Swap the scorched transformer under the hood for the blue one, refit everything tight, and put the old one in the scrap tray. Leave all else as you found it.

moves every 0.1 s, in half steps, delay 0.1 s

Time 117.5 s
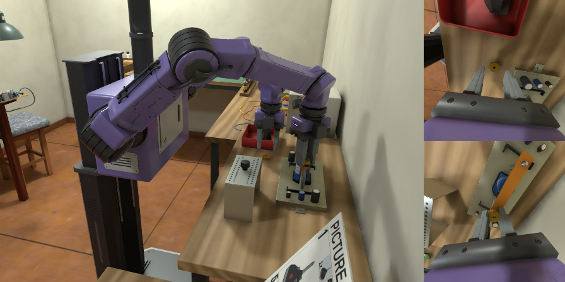C523 R567599448500600500598500519024e491522418 L550613500500600500597500474043e530543580

R500502500500634500500
R500502500500594500500
R500502500500548500500
hold
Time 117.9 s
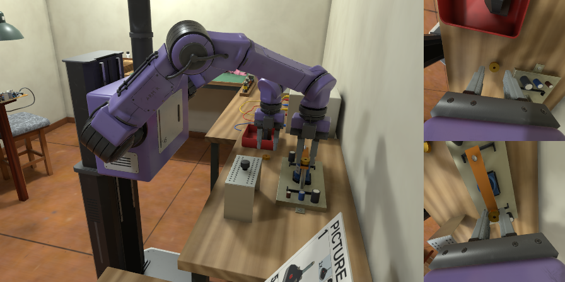C523 R567599448500600500591500458024e490520425 L550613500500600500597500474043e530543580

hold
hold
R500502500500498500512
hold
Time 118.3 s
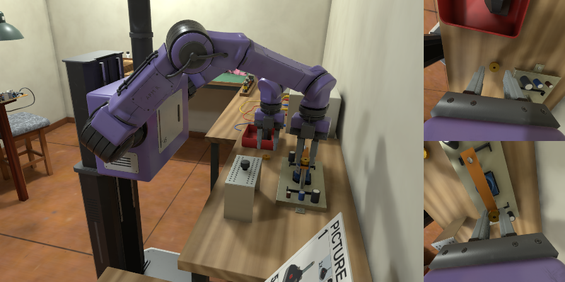C523 R567599448500600500590500457036e490520425 L550613500500600500597500474043e530543580

hold
hold
R500498500500492500500
R499500502500452500500
R499500502500408500500e509512461
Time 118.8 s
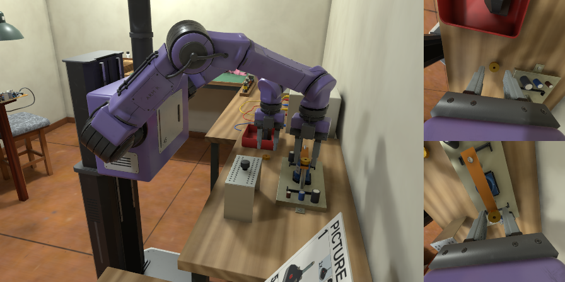C523 R567599448500600500592500461036e490520424 L550613500500600500597500474043e529543580

R500500500500374500500
R501498498500362500500
R500500500500358500500e514528445
R500500500500358500500
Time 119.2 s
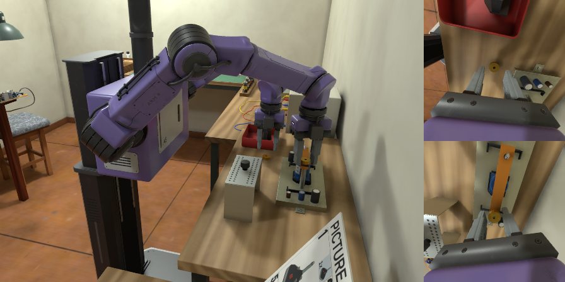C523 R567599449500600500591500542036e492523416 L550613500500600500597500474043e529543580

R500500500500358500500
R501498498500358500500e516536454
R500498500500358500500
R498500499500358500500e517542456
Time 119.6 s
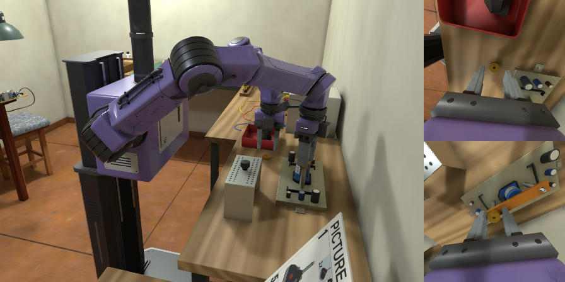C523 R567599449500600500538500593036e495529408 L550613500500600500597500474043e529543580

R498500499500358500500
R500500500500358500500
R500500500500360500500e516544470
R500500500500360500500
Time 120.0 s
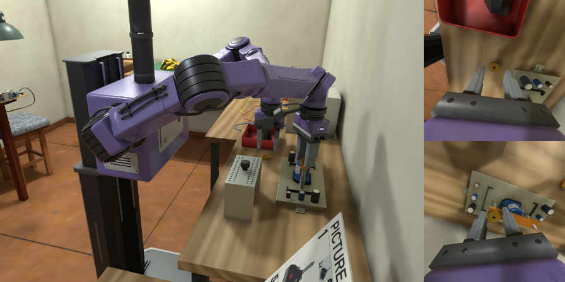C523 R567599449500600500455500589036e498536402 L550613500500600500597500474043e529543580

R500500500500358500500e515548474
R500500500500358500500
R500500500500358500500e515548483
R500500500500358500500
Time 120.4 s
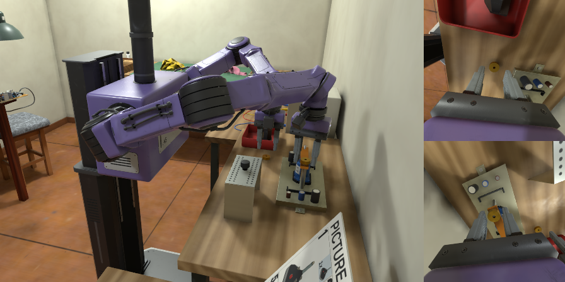C523 R567599449500600500401500514036e500544398 L550613500500600500597500474043e529543580

R500500500500358500500e513548487
R500500500500358500500
R500500500500358500500e512548491
R500500500500366500500
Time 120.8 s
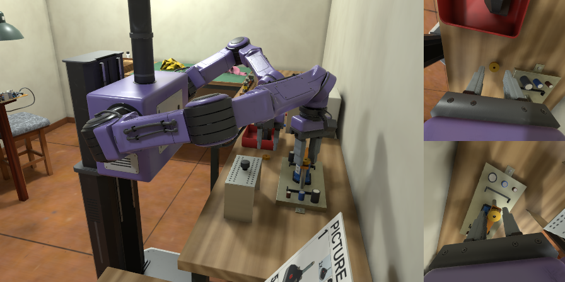C523 R567599449500600500425499434036e502552396 L550613500500600500597500474043e529543580

R501500498500406500500
R498500499500452500464
hold
R499500502
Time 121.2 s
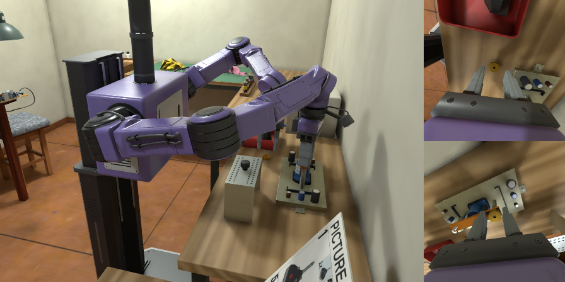C523 R567599448500600500457499410024e503556395 L550613500500600500597500474043e529543580

hold
R499500502500508500500
R499500502500548500500e497490501
R499500502500592500500
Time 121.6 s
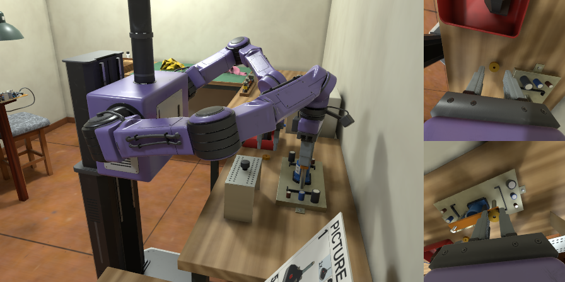C523 R567599448500600499444499417024e503555395 L550613500500600500597500474043e530543580

R499500502500626500500e491464504
R499500502500638500500
R499500502500642500500e488456509
R499500502500642500500
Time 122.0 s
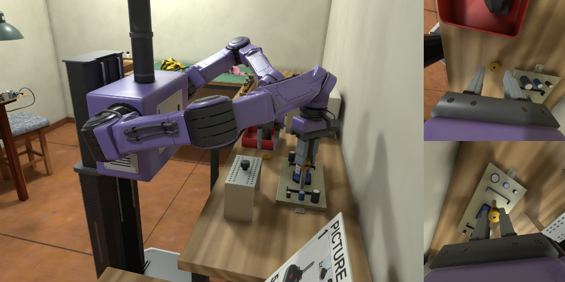C523 R567599448499600500404499473024e501548396 L550613500500600500597500474043e530543580

R499500502500642500500e486456515
R499500502500642500500
R499502502500642500500e488456521
R499502502500642500500
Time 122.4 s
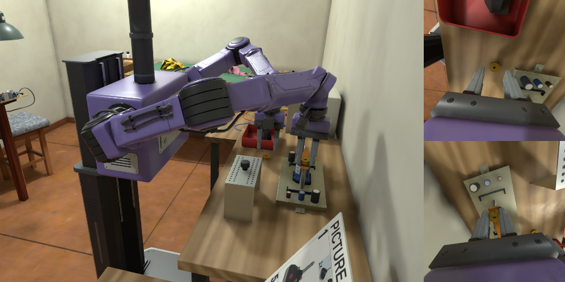C523 R567599448500600501417499555024e499540399 L550613500500600500597500474043e529543580

R499502502499642502500e487460525
R499502502499642502500
R499502502499642502500
R499502502500642500500e486460536
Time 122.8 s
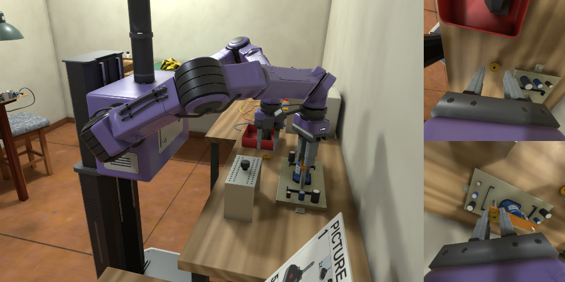C523 R567599448500600501487499599024e496532404 L550613500500600500597500474043e530543580

R499502502500642500500
R499502502500642500500e485466540
R499502502500642500500
R499502502500642500500e485468547
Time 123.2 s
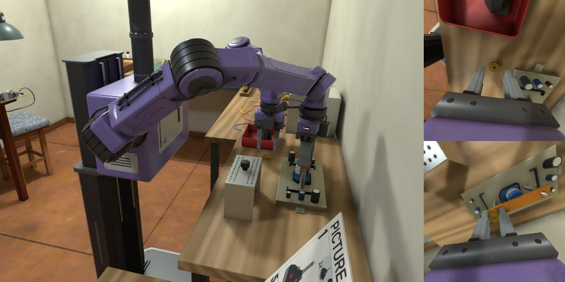C523 R567599448500600501574499567024e493526411 L550613500500600500597500474043e529543580

R499502502500642500500
R499502502500642500500e486474550
R499502502500642500500
R499502502500634500500
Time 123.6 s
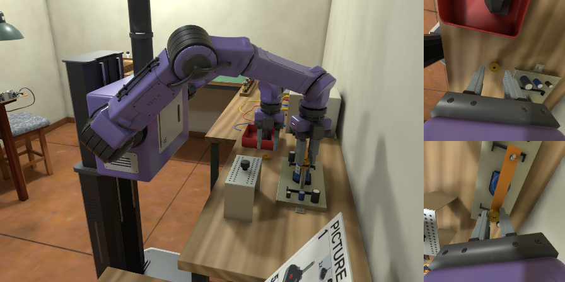C523 R567599448501600500600499499024e491521420 L550613500500600500597500474043e529543580

R499502502500596500500
hold
hold
hold
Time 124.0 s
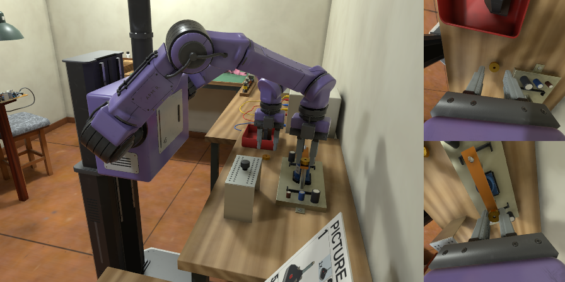C523 R567599448501600500590499457024e489519425 L550613500500600500597500474043e529543580

hold
R499502502500500500512
hold
hold
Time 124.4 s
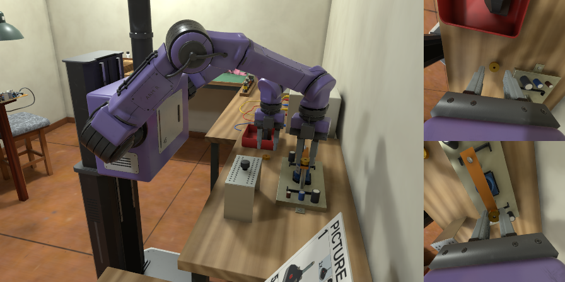C523 R567600449501600500590499457036e489519426 L550613500500600500597500474043e529543580

hold
R500498500500490500500
R500498500500450500500e508508475
R500500500500406500500
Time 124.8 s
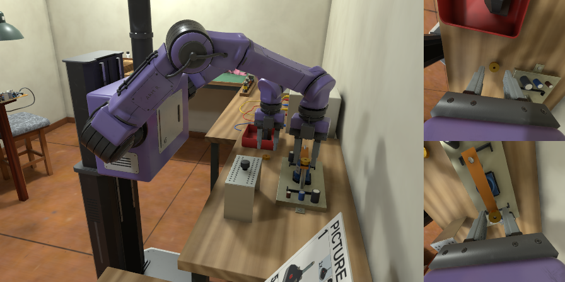C523 R567599449501600500594499465036e490520424 L550613500500600500597500474043e529543580

R500500500500374500500
R501500498500362500500e516524447
R500500500500358500500
R501500498500358500500e517532445
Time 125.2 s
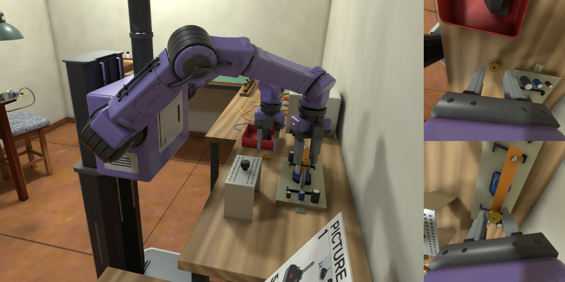C523 R567599449500600501586499551036e492523415 L550613500500600500597500474043e529543580

R500500500500358500500
R500500500500358500500e517538452
R500500500500358500500
R500498500500358500500
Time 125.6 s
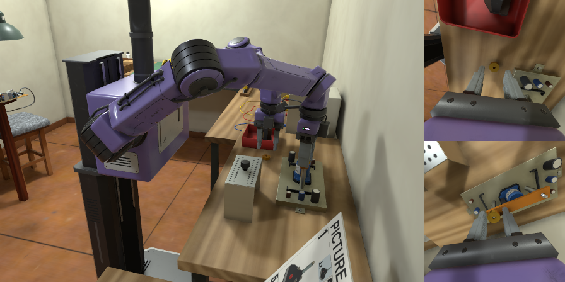C523 R567600449500600501528500596036e495530407 L550613500500600500597500474043e530543580

R501498498500358500500e514542464
R500500500500358500500
R498500499500360500500e515546467
R500500500500360500500
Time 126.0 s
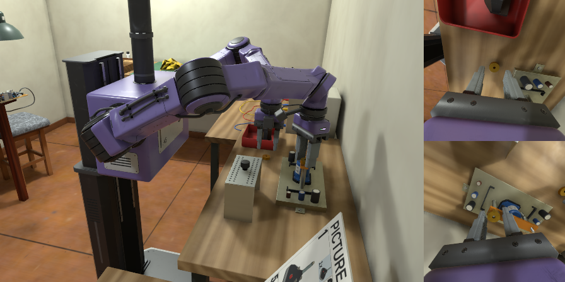C523 R567599449499600500446499584036e498537402 L550613500500600500597500474043e529543580

R500500500500358500500e516546477
R500500500500358500500
R500500500500358500500e514548480
R500500500500358500500
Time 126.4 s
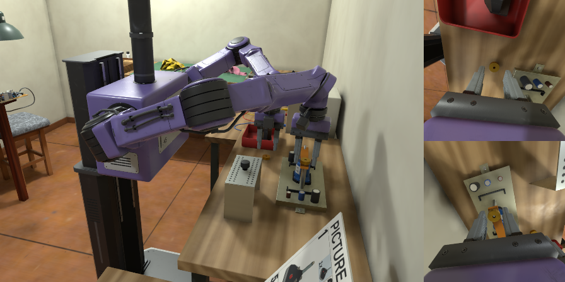C523 R567599449499600500400499504036e500544398 L550613500500600500597500474043e529543580

R498500499500358500500e512548484
R498500499500358500500
R500500500500358500500e511550490
R500500500500366500500
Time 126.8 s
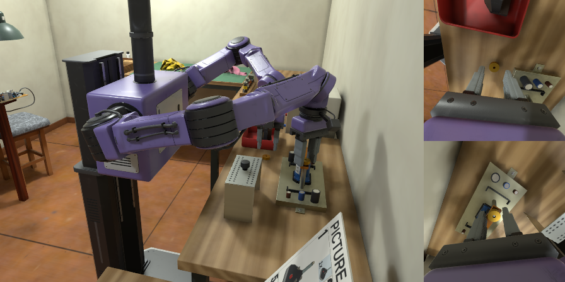C523 R567599449500600499425499434036e502552396 L550613500500600500597500474043e530543580

R501500498500406500500
R501500498500452500464
R500500500500484500500
hold
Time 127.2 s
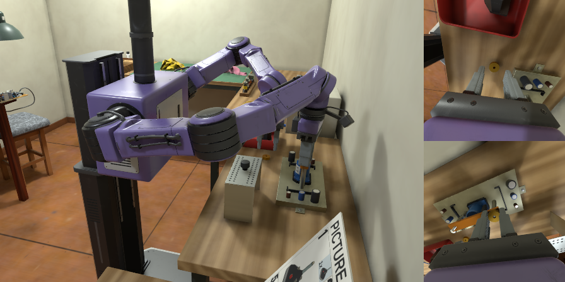C523 R567599448500600499458499409024e503556395 L550613500500600500597500474043e530543580

hold
R499500502500508500500
R499500502500548500500e496488500
R499500502500594500500
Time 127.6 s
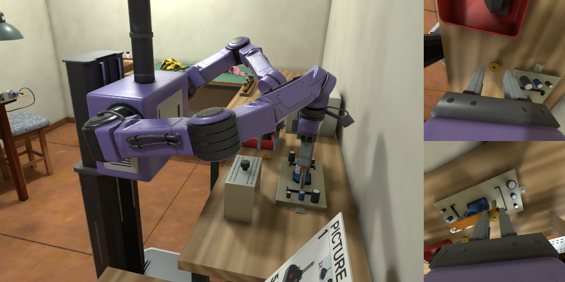C523 R567599448500600499451499413024e503556395 L550613500500600500597500474043e530543580

R499500502500626500500e489464503
R499500502500638500500
R499500502500642500500
R499500502500642500500e486452512
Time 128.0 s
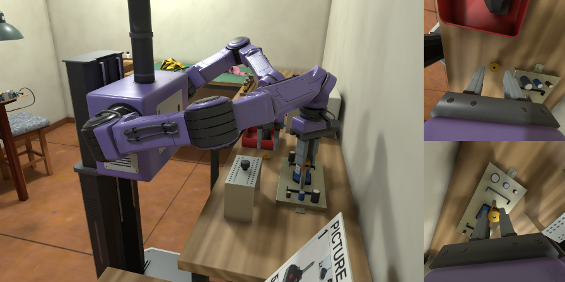C523 R567599448499600500404499473024e501548396 L550613500500600500597500474043e530543580

R499500502500642500500
R499500502500642500500e488458516
R499500502500642500500
R499500502500642500500e487458522
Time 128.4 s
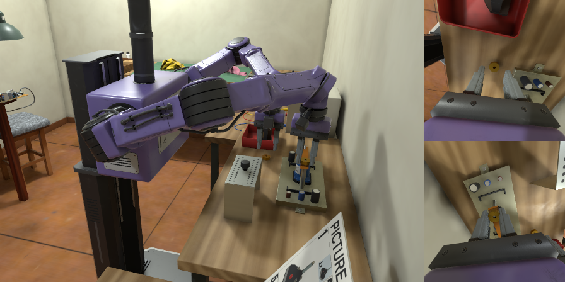C523 R567599448500600500423500564024e499540399 L550613500500600500597500474043e530543580

R499500502500642500500
R499500502500642500500e486460527
R499500502499642502500
R499500502500642500500
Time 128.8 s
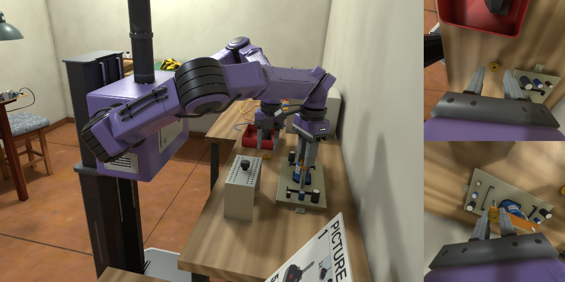C523 R567599448500600501498499600024e496533404 L550613500500600500597500474043e530543580

R499502502500642500500e485460540
R499502502500642500500
R499502502500642500500e486468543
R499502502500642500500
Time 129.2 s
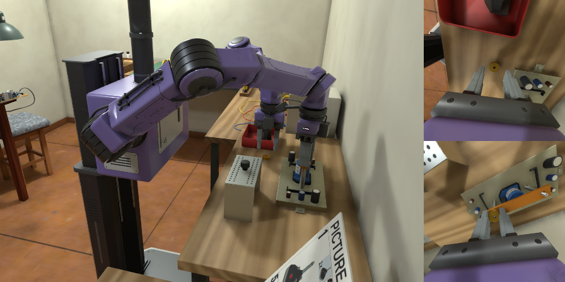C523 R567599448500600500567499575024e494526411 L550613500500600500597500474043e530543580

R499502502500642500500
R499502502500642500500e485474552
R499502502500642500500
R499502502500634500500
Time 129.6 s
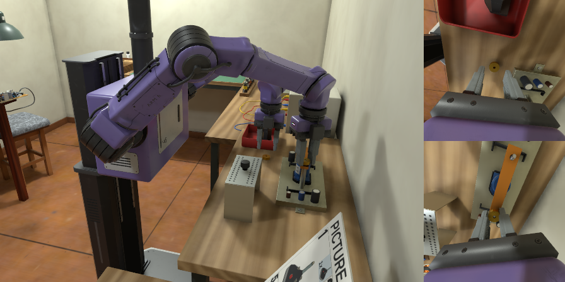C523 R567600448501600500600499499024e491521420 L550613500500600500597500474043e529543580

R499502502500596500500
hold
hold
hold
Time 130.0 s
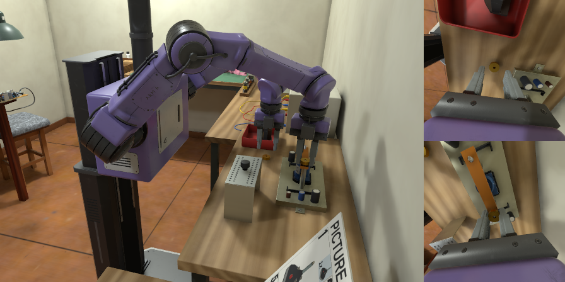C523 R567600448501600500590499457024e490520425 L550613500500600500597500474043e529543580

hold
R499502502500498500512 L500516500
L498532499502498501500
L498544499
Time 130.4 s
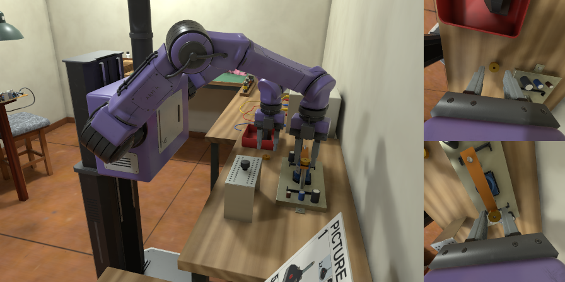C523 R567600449501600500591500458036e490520425 L549616500500600500597500475043e530544580

R501498498500492500500 L498546499
R501498498500452500500e507506476 L500536500
R500500500500408500500 L500526500
R499500502500374500500e516520447 L500514500
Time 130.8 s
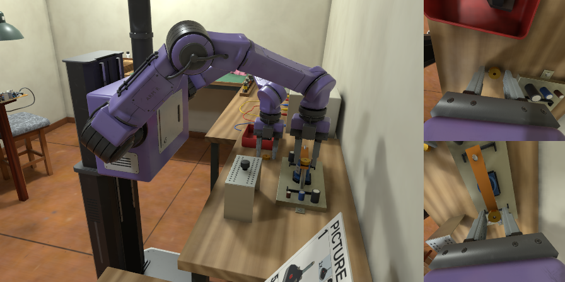C523 R567600449501600500599500490036e490520422 L549622500500600500597500475043e532546579

R500500500500362500500 L500510500
R500500500500358500500
R500500500500358500500e518532448 L500502500500500500460
R500500500500358500500 L500500500500500500460
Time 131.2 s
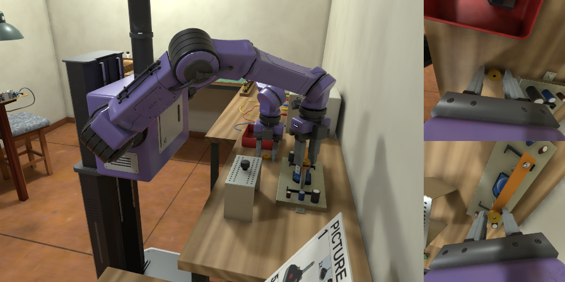C523 R567600449500600500580500560036e493525413 L549623500500600500597500475031e532547579

R501498498500358500500 L500500500500500500469
R501500498500358500500e516540458
R500500500500358500500
R500500500500358500500e517546461
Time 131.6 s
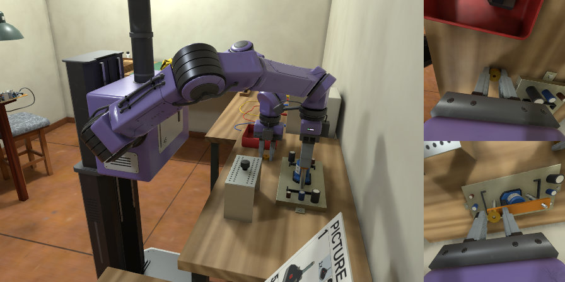C523 R567600449500600500496500600036e496531406 L549623500500600500597500475024e532547579

R500498500500358500500
R500500500500358500500
R498500499500358500500e514544473
R498500499500358500500
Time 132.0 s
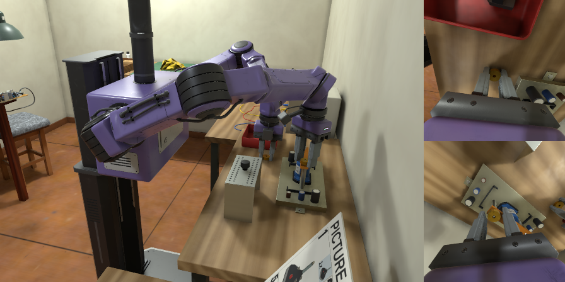C523 R567600449499600500429500570036e499539400 L549623500500600500597500475024e532547579

R500500500500360500500e514550476
R500500500500358500500
R500500500500358500500
R500500500500358500500e513548487
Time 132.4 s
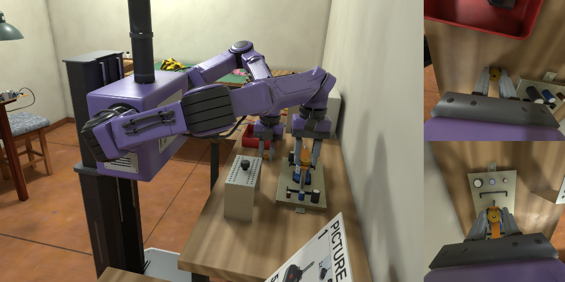C523 R567600448499600500402499482036e501547397 L550623500500600500597500475024e532547579

R500500500500358500500
R500500500500358500500
R501500498500366500500e512546496
R500500500500406500500
